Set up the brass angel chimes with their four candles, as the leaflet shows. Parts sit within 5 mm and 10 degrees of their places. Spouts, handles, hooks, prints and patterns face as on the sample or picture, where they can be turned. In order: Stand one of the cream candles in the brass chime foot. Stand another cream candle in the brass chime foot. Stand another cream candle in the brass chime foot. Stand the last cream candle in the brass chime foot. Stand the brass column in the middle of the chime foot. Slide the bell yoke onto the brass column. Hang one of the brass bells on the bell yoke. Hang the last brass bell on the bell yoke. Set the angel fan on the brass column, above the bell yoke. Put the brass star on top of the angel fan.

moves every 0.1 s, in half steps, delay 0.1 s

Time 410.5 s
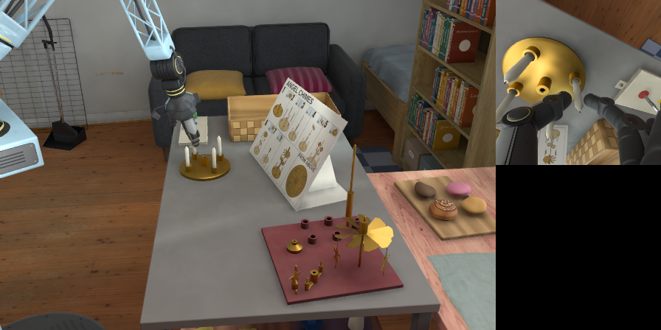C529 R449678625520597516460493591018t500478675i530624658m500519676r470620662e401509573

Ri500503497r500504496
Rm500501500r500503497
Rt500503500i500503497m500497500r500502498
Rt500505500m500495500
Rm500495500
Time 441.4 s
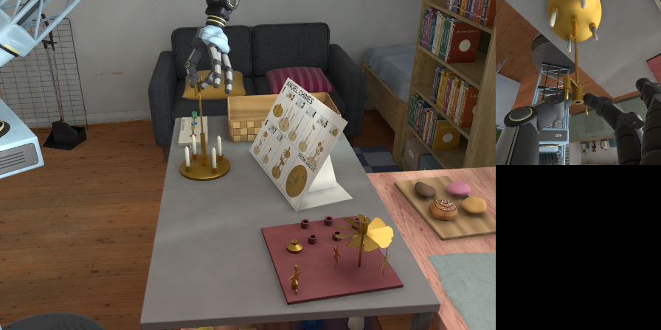C529 R459624612473584453580492440014t500480675i530595676m500517678r470594676e417516560

R500508500
R500510500
R500510500
R500510500
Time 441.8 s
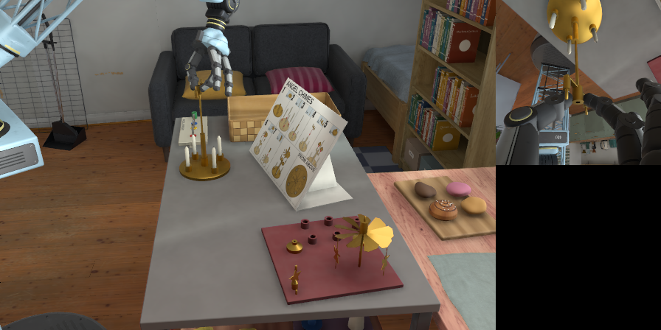C529 R459626612473584453580492440014t500480675i530595676m500517678r470594676e418517561

R500510500
hold
hold
hold
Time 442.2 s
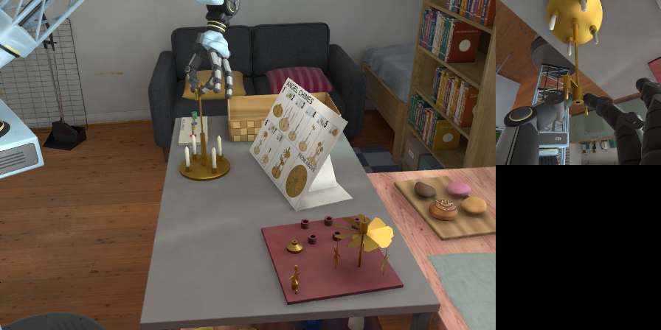C529 R459628612473584453580492440014t500480675i530595676m500517678r470594676e418518561

R500514498
R500532498
R500546500e517520504
R500552502e517522504
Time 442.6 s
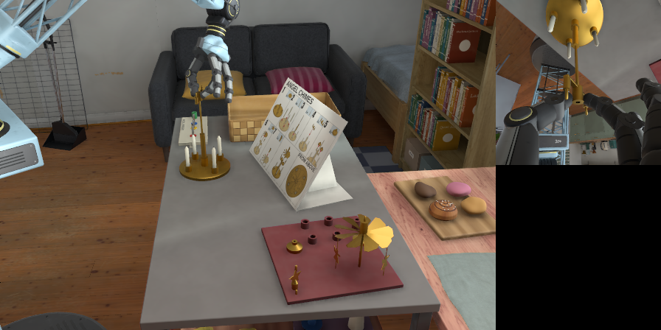C529 R459632612473584453580492440014t500480675i530595676m500517678r470594676e419519562

R500554500e515524506
R500554500e513524508
R500552500e513524508
R500554500e513524508
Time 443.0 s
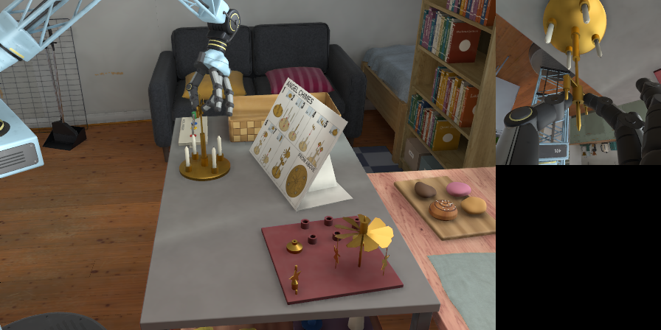C529 R459644612473584453580492440014t500480675i530595676m500517678r470594676e423525564

R500554500e513526508
R500554500e511526508
R500548498e511524506
R500538500
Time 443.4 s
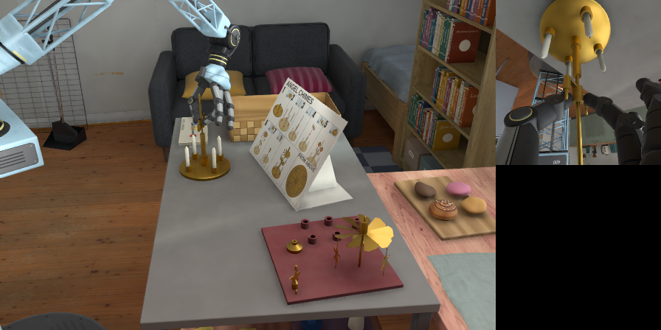C529 R459655612473584453580492440014t500480675i530595676m500517678r470594676e426531566

R500526500502500498500
R500516500
hold
R500502500
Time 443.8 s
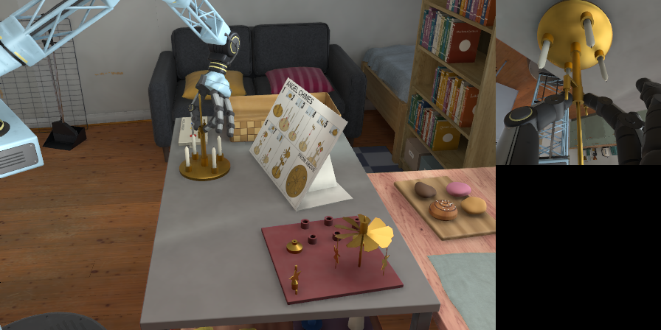C529 R460660612473584453580492440014t500480675i530595676m500517678r470594676e427534567

hold
Rt500505499m500490496
Rt500504499m500492497
R498502500500498500500t500501500m500497499
Rt500500499m500501500
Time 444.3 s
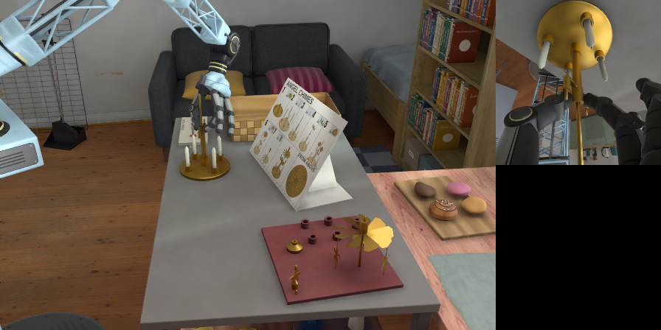C529 R460660612473584453580492440014t500479676i530595676m500516678r470594676e427534567

Rt500499500
Rm500501500
R500500498t500499500m500501500
Rt500496500i500502499m500503500r500502499
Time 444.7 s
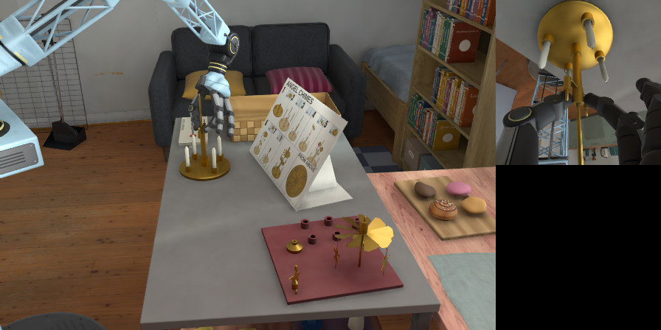C529 R459661612474584453580492441017t500478675i530595676m500519678r470594676e427534567

Rt500492500i500511494m500508500r500511495
R500496500t500490500i500517491m500510500r500520489
R500482500t500490500i500517490m500510500
R500464500t500494500i500515490r500515490
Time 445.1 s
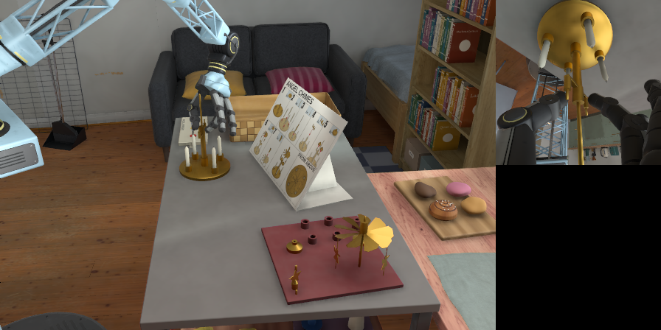C529 R459659612474584453580492441036t500469676i530610668m500528678r470611667e427533567

R500438500502496500500i500513491r500511492
R500414500502492500500i500510493r500509493e476450477
R498396500502490498500e470442474
R502392498504488497500i500502498r500503497e466438473
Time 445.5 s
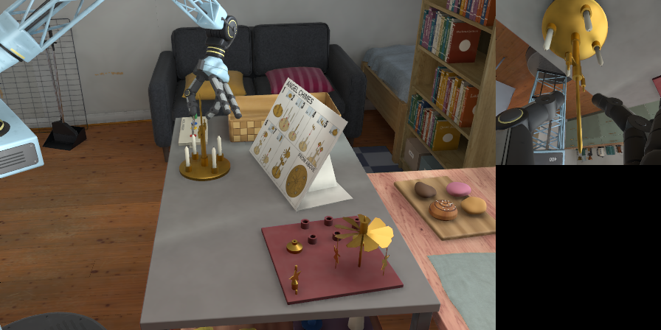C529 R459645612476585453583492444042t500466676i530624658m500532678r470622659e423526564

R508394487504486497500e465440469
R518406471504484497500i500502498
R536442444504482499500i500504497
R551480424504484499500
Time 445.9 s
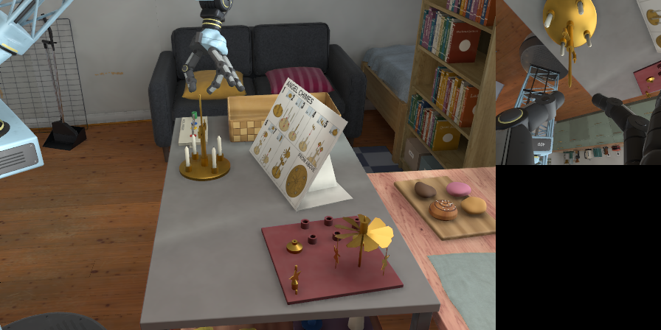C529 R462624608484587454588492454042t500466676i530622659m500532678r470624657e416513557

R560516412504486499500i500502498e511488450
R560532414504488497500e517496451
R556538415504488497500e518502455
R556538417504488497500e516502457
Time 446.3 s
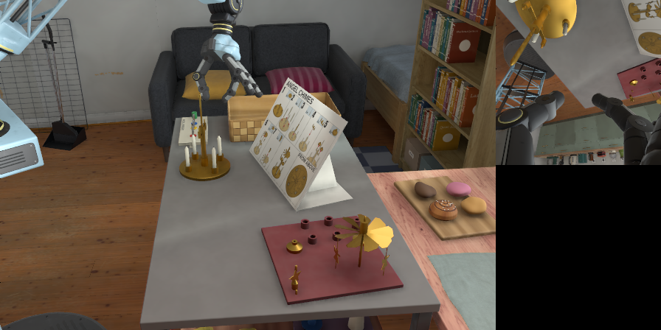C529 R475628590489589455592492463042t500466676i530625656m500532678r470624657e417509547

R556538415504488497500e518504457
R558536415504488497500e518504457
R556538415504488497500e518508455
R556536415504488497500e518510455
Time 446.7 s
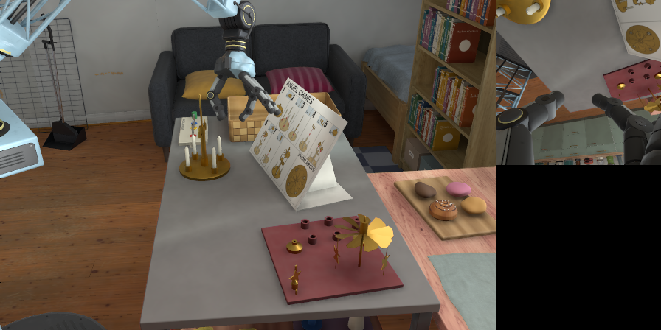C529 R487636571494590456595493471042t500466676i530625657m500532678r470624657e421510537

R558536417504486497500e520512455
R561536418506486497500
R563538422506488499500
R568538423504488497500
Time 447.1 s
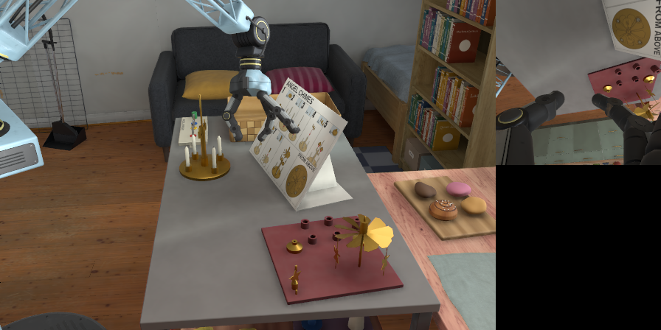C529 R500644553499591459598493480043t500466676i530625657m500532678r470624657e425513527

R574538428504488497500e531534461
R577538434504488497500e534542459
R582538437504488497500
R584538441504488497500
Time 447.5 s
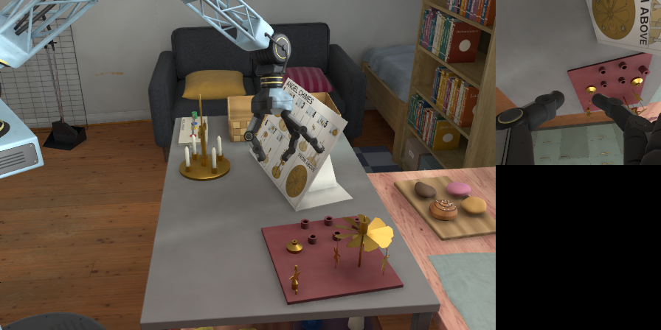C529 R516652538502592461599493489043t500466676i530625657m500532678r470624657e432521519

R585538445506488497500
R585538443506488497500e537560464
R585538443504486499500e535564463
R585538443504486497500e535568466
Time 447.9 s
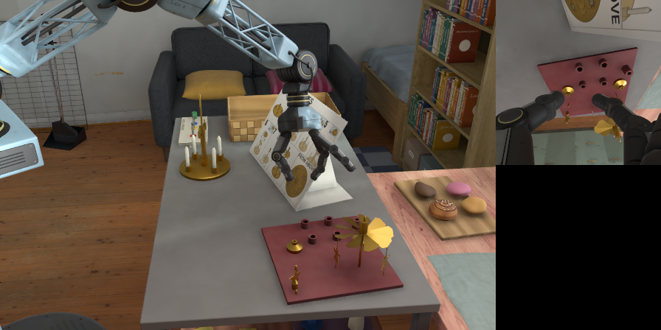C529 R535660526506594465600493497043t500466676i530625657m500532678r470624657e440533512

R585540445504488497500
R585538443504488497500
R585540445506488497500
R583542445506488497500
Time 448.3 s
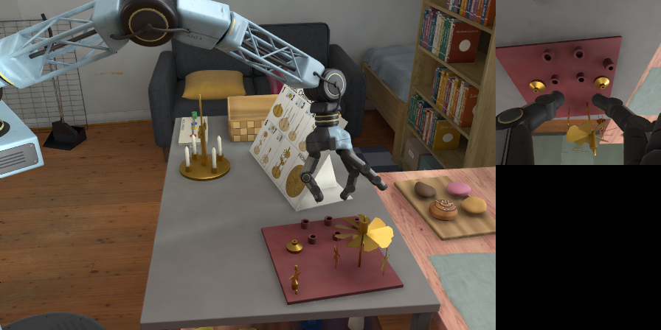C529 R553669514508594468600493506043t500466676i530625657m500532678r470624657e448550506

R574550451504486497500
R563556460504486497500
R539550476502490498500
R519538489502494498500e509546495
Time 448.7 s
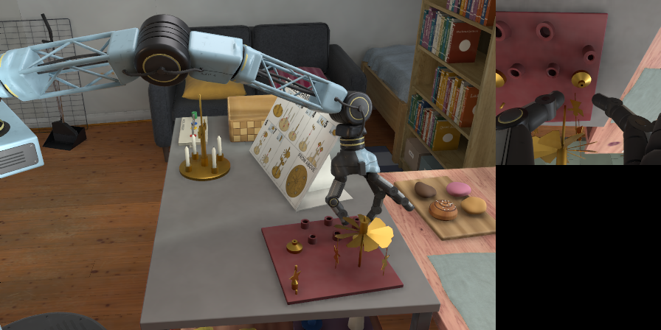C529 R568679503511596473599493515043t500466676i530625657m500532678r470624657e453571503

R506520501e505522493
hold
hold
hold
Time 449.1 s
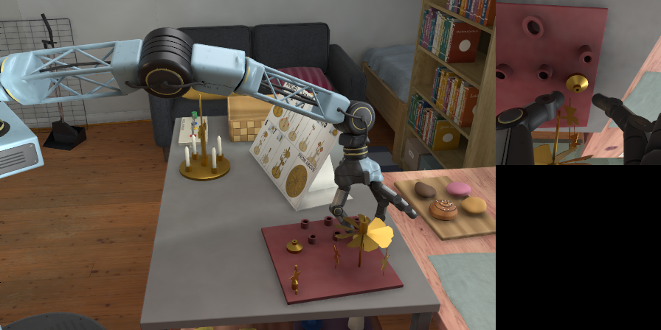C529 R569683503512596473598492517043t500466676i530625657m500532678r470624657e455577502

R500500500
hold
R500504500t500503500m500497500
R500514500t500504500m500495500
R502524500t500504500m500495500
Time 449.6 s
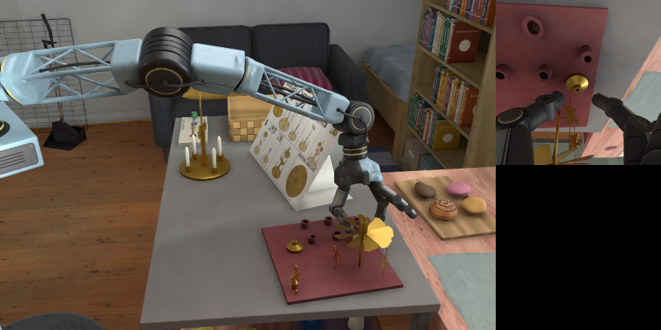C529 R569684503512596473598492517042t500466676i530625657m500531678r470624657e455577502

R502528500t500504500m500495500
R500522502t500504500m500495500
Rt500504500m500495500
Rt500504500m500495500
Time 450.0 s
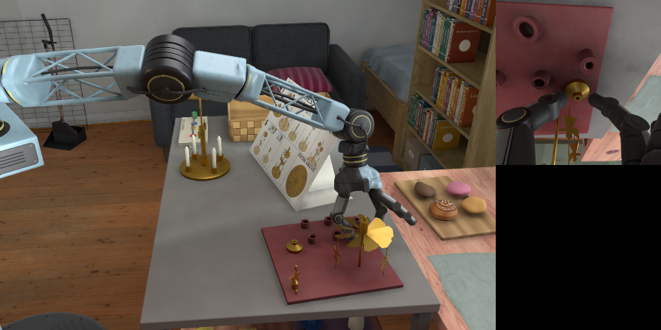C529 R570689503512596473598492517030t500471676i530625657m500525678r470624657e455581503

Rt500504500m500495500
Rt500504500m500495500
Rt500504500m500495500
Rt500504500m500495500
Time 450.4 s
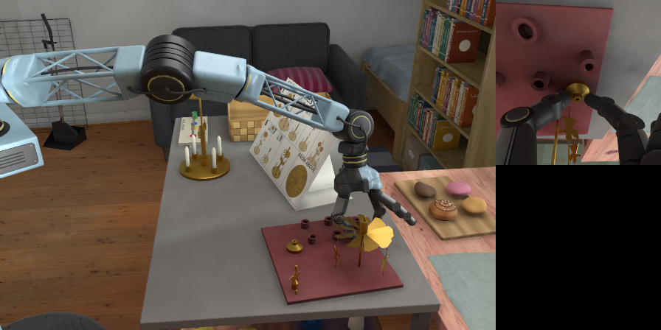C529 R570689503512596473598492517020t500476675i530625657m500519678r470624657e455581503

Rt500504500m500495500
Rt500504501m500499500
Rt500501499i500499501m500496498r500499501
Rt500503498i500494506m500493497r500495504
Ri500493506r500493506
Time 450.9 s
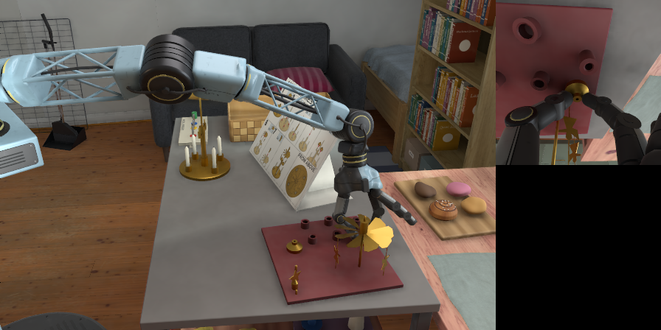C529 R570689503512596473598492517013t500479676i530625657m500516678r470624657e455581503

Ri500492507r500492506
Ri500494505r500492506
Ri500497502r500492506
Rr500493505
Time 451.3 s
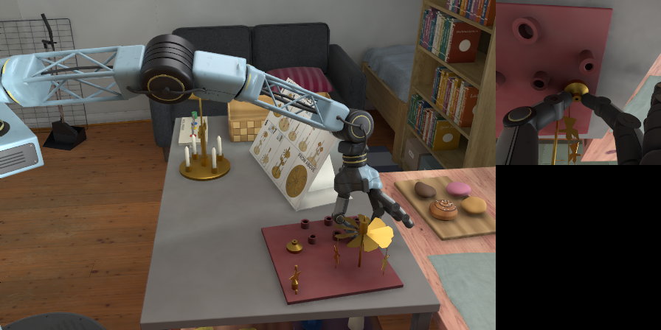C529 R570689503512596473598492517013t500478675i530615665m500514678r470615664e455581503

R500494500i500499501r500493505
R500480500i500496502r500492505
R490464503
R475454512
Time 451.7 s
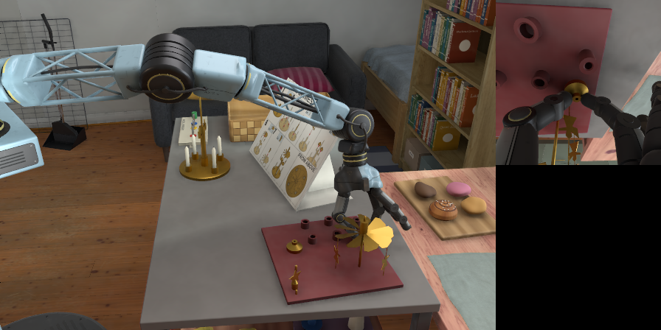C529 R570687503512596473598492517012t500478675i530612667m500514677r470606670e455580503

R455452523i500495503
R434452532i500494504
R419452540500500502500e468394489
R414454545e465400493
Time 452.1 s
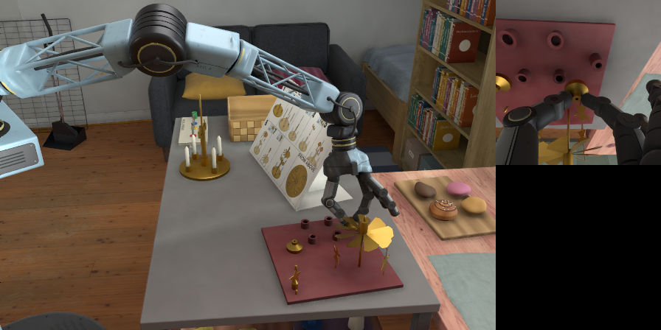C529 R561678508513595473598492517012t500478675i530606671m500514677r470603672e451561501

R412458545e464406501
R410460546e461410508
R408460546e459416510
R408458548e457420512
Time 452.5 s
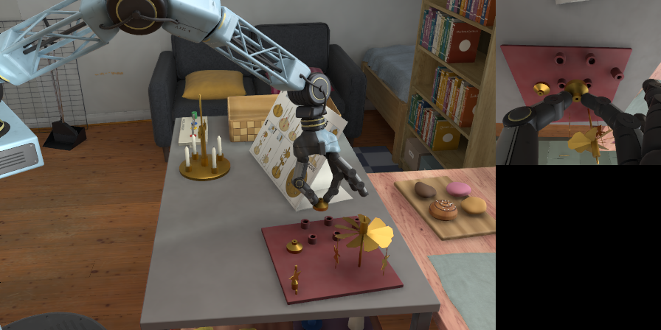C529 R542669517513595473598491517012t500478675i530603673m500514677r470603672e443540501

R410458548e458426514
R410458548e456430517
R412458547e454434519
R410458548e452436519
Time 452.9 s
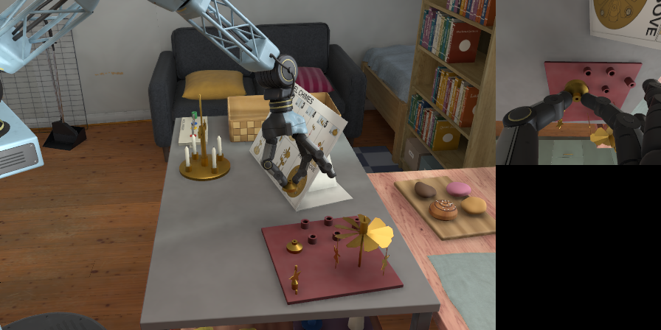C529 R522660527513595473598491517012t500478675i530603673m500514677r470603672e433523504

R410458548e452440519
R415458553e453444521
R420458560e455452527
R427458569e460458530
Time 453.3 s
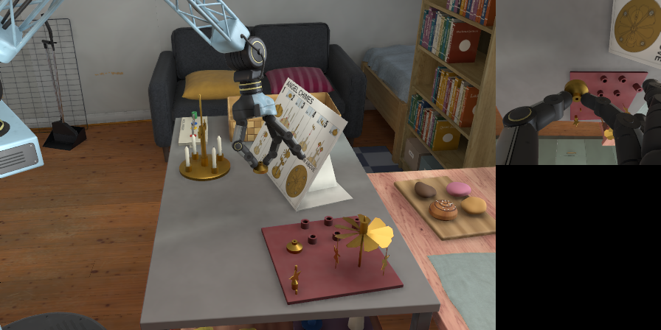C529 R503651537513595473598491517012t500478675i530603673m500514677r470603672e422509509

R437458578e466466533
R446458587e473474536
R455458590e477482538
R459458593e481488539
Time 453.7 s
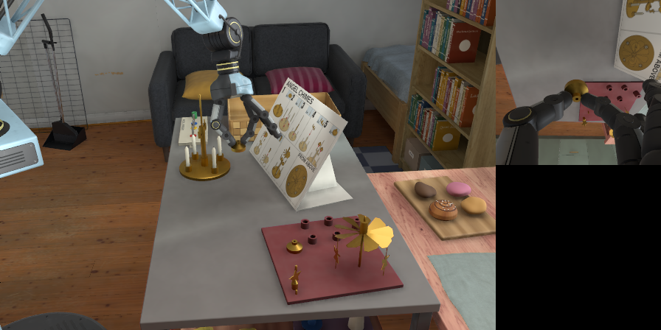C529 R489642553513596473598492517012t500478675i530603673m500514677r470603672e414501516

R461460595e485490539
R463460594e486492541
R463460594e488494540
R463460592e488496540
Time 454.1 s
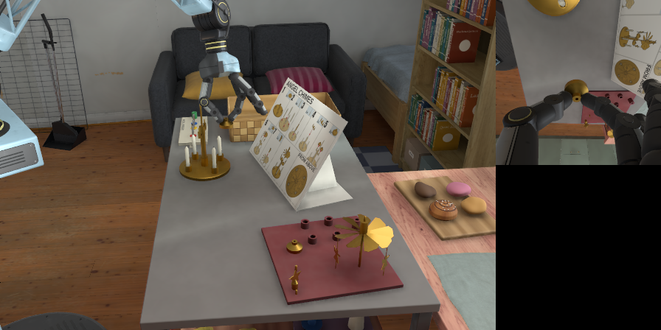C529 R480634573512596473598492517012t500478675i530603673m500514677r470603672e410498524

R461460593e490498540
R461460593e490500542
R461460593e492502542
R461460595e494504543
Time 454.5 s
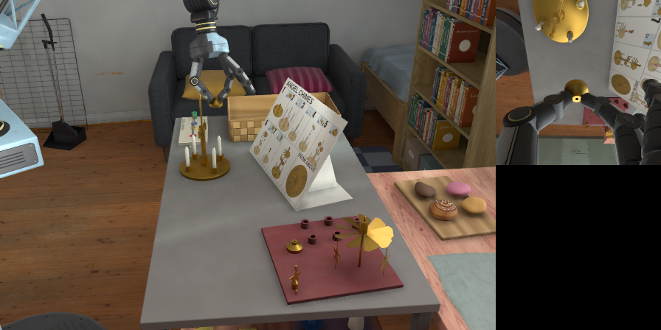C529 R472625593512596473598492517012t500478675i530603673m500514677r470603672e407497533

R463472592498498500500e499510549
R463494592e506520554
R468528582
R478566554
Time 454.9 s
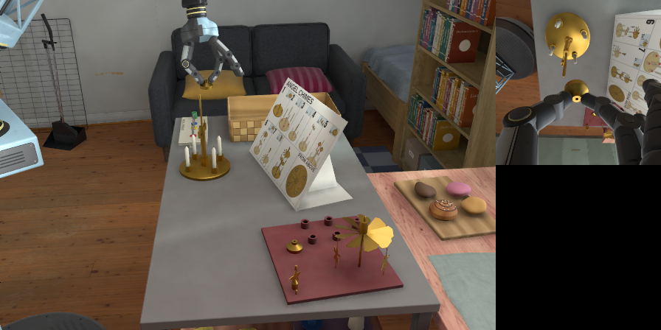C529 R464619613512595473598492518012t500478675i530603673m500514677r470603672e406499543

R489594524
R497600507e536542525
R498586500
R500560498502500500500
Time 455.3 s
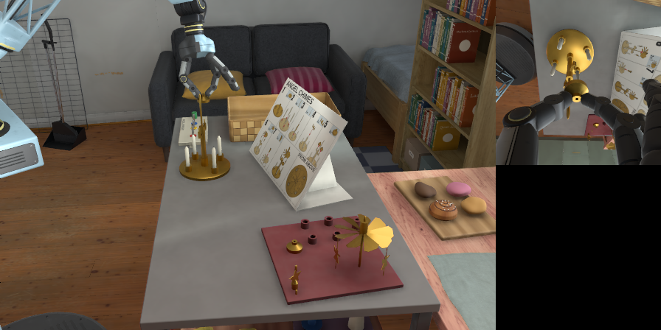C529 R461637621512595472598493518012t500478675i530603673m500514677r470603672e413508552

R500534498
R500514500
hold
hold
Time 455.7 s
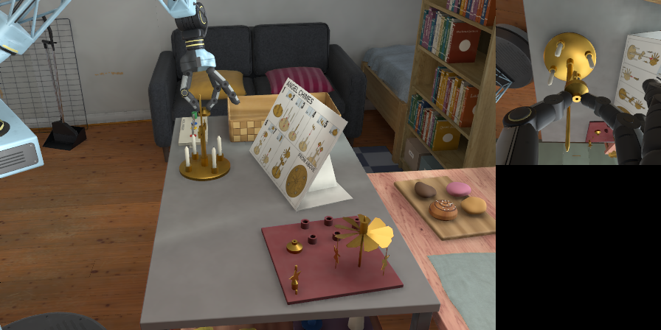C529 R461646620512595473598493518012t500478675i530603673m500514677r470603672e416512555

hold
R498500500
R498506500
R500510500502500500500
R500510498
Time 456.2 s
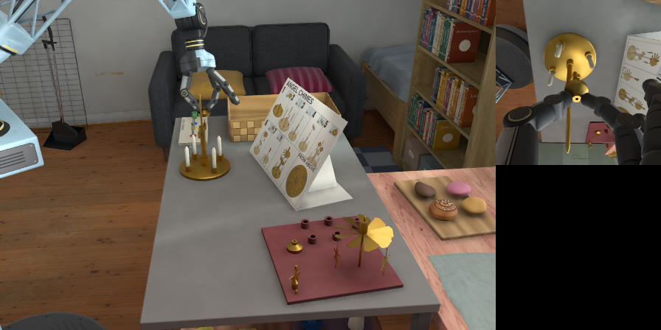C529 R461646621512595473598492518012t500478675i530603673m500514677r470603672e416512555

R500508498
R498510500
R498510500
R500510498502500500500
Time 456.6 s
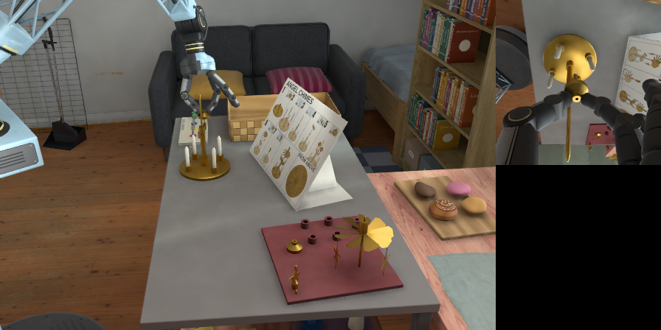C529 R461649621512596474598492518012t500478675i530603673m500514677r470603672e416512555

R500508498
R500510500
R500510502
R500510500502500502500
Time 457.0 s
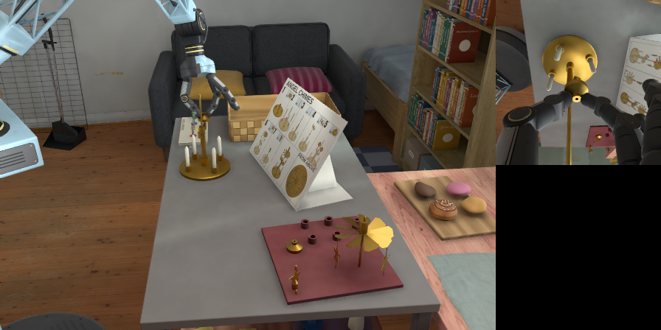C529 R460651620512596474598492517012t500478675i530603673m500514677r470603672e417513555

R500508498
R500510498
R498510502
R498510502e506508501
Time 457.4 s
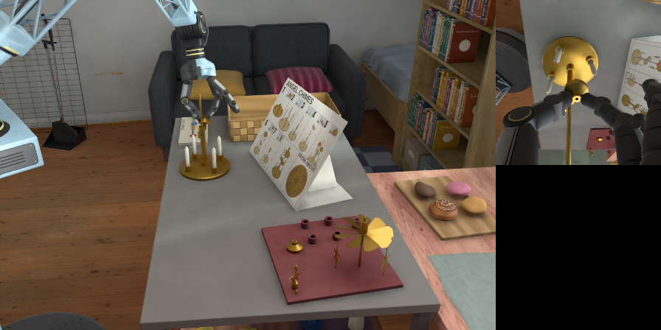C529 R461653620512596475598493517012t500478675i530603673m500514677r470603672e418514555

R500510500e508508501
R500512498e506508501
R500510500
R498510500
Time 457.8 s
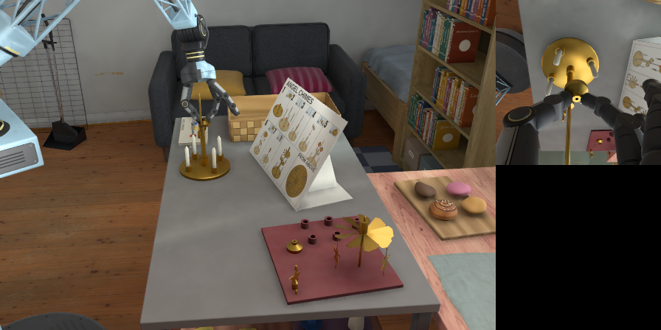C529 R460655620512596475598493517012t500478675i530603673m500514677r470603672e419515556

R500506500
hold
R500500500
hold
